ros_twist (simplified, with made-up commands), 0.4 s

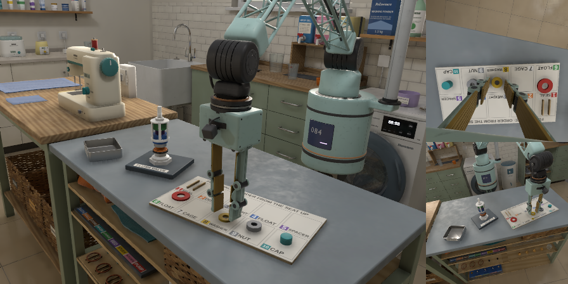R 987 291 45, 0 0 -100, 5 -100 0, 45. Camera 1529 843 477, -63 -70 -33, -75 66 3

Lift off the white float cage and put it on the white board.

twist: {linear: {x: -0.022, y: -0.137, z: 0.144}, angular: {x: 0.00, y: 0.00, z: 0.00}}
gripper: {position: 0.074}
